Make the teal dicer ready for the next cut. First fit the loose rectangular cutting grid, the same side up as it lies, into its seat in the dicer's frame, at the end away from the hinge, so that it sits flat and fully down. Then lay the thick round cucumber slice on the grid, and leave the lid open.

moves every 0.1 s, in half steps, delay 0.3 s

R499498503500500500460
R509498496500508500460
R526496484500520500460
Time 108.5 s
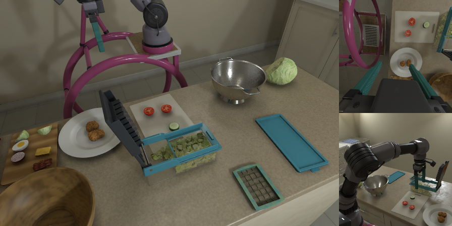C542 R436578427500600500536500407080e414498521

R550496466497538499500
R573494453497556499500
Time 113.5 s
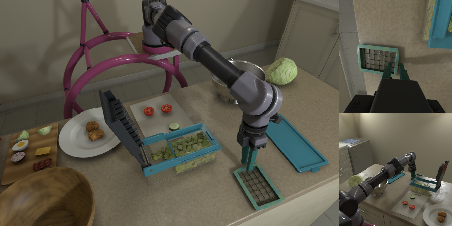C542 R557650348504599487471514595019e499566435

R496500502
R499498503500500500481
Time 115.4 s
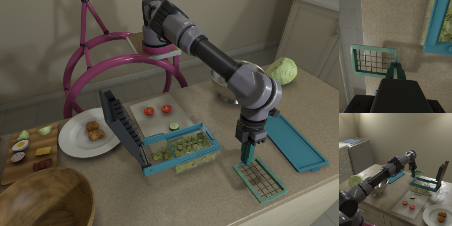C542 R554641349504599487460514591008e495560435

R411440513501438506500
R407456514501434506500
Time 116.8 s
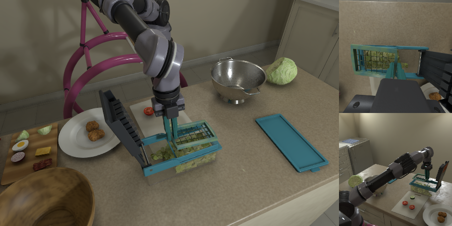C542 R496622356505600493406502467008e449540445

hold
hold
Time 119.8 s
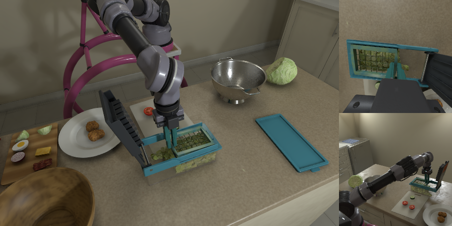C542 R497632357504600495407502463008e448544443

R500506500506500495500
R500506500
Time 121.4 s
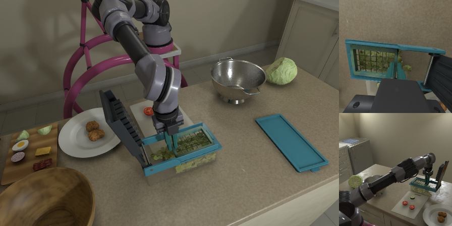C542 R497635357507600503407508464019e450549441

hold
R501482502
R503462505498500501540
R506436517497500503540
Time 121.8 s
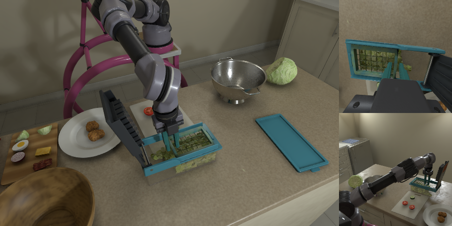C542 R497634357507600503407508464020e450549441

R507422534498500505540
R505428564500500504540
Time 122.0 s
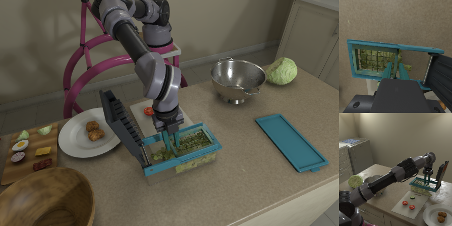C542 R498632357507600503407508464020e450548441

R499452589500500504532
R495494599500500504500
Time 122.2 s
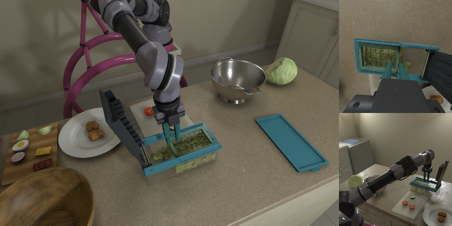C542 R498625360506600501407506463020e450544442

R499532598499500503500
R497562588499502503500
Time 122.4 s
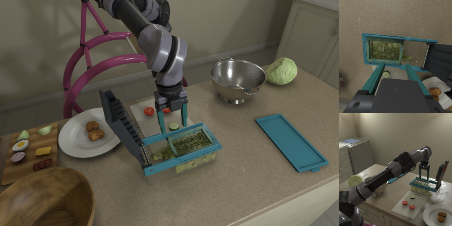C542 R499619367504600501407504464064e448536446

R498576576
R498580563501500502500
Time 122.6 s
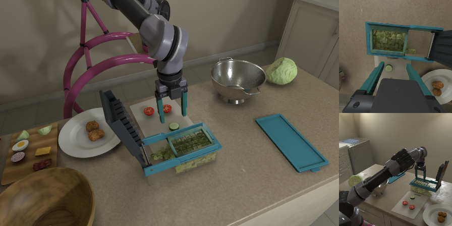C542 R499620377502600500407502463064e444529452

R498576554
R499564540
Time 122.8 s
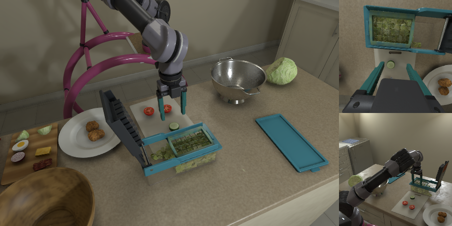C542 R498627386501600500407501464064e439527455

R499552531
R499534521
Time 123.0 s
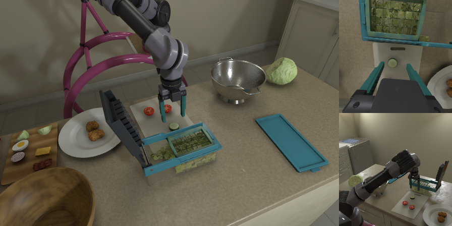C542 R498635392500600500407500464064e437529455

R499522512
R499510507
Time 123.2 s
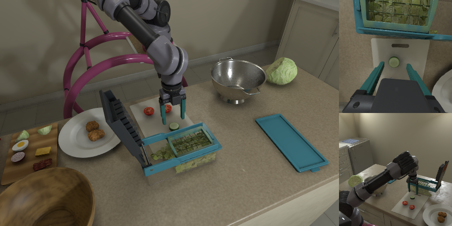C542 R498642396500600500407500464064e436531454

hold
R498496501
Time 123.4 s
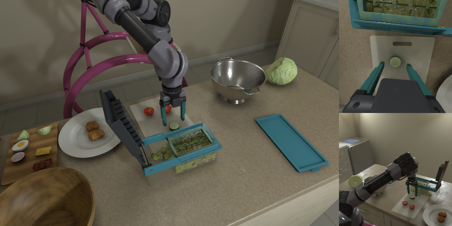C542 R498646398500600500407500464064e435532454

hold
hold
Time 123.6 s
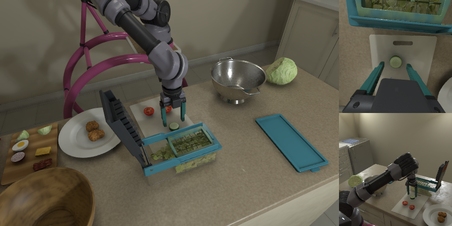C542 R498647398500600500407500464064e435533453

hold
R498502501
R499508498
R501518497
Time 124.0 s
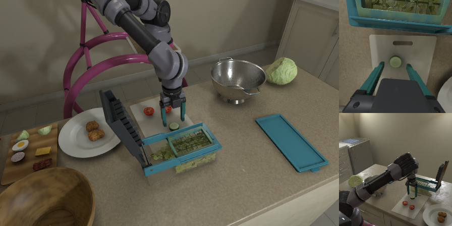C542 R498647398500600500407500464064e435533453

R501524497500500500470
R498522501
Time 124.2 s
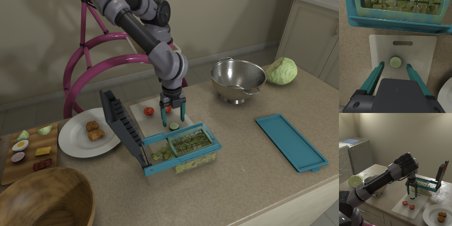C542 R498647398500600500407500464064e435533453

R496514502
hold
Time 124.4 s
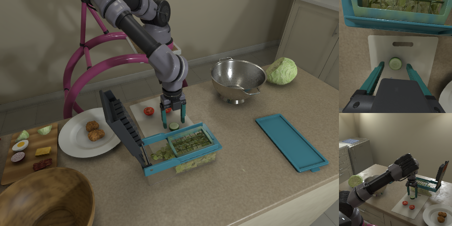C542 R499650397500600500407500464064e436534452

R499500503
hold
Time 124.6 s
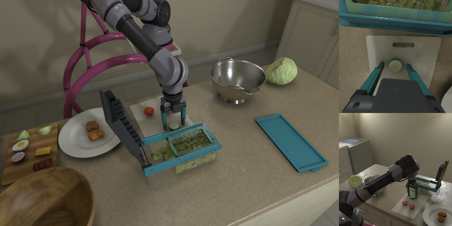C542 R499652397500600500407500464064e436536451

hold
hold
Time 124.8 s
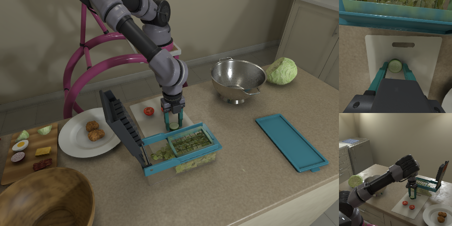C542 R498652397500600500407500464040e436537451

R498498501500500500494
hold
hold
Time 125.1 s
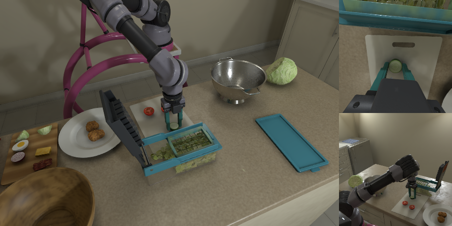C542 R498652397500600500407500464038e436537451

R499482503
R500460500
R502430495
R505406487
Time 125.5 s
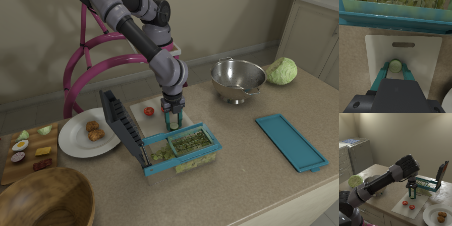C542 R498652397500600500407500464038e436537451

R509394476
R514396463
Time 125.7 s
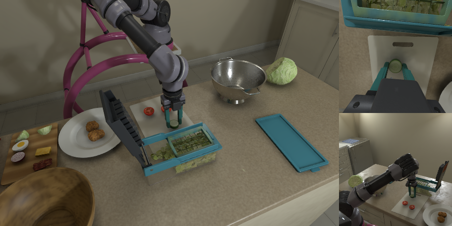C542 R498647397500600500407500464038e436535452

R522414443
R530436422
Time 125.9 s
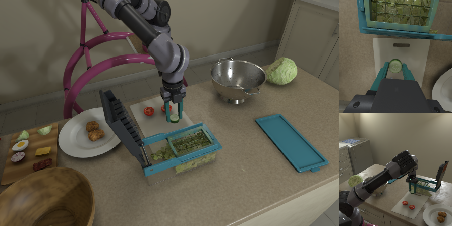C542 R499637395500600500407500464038e437530455

R536468406
R538494401
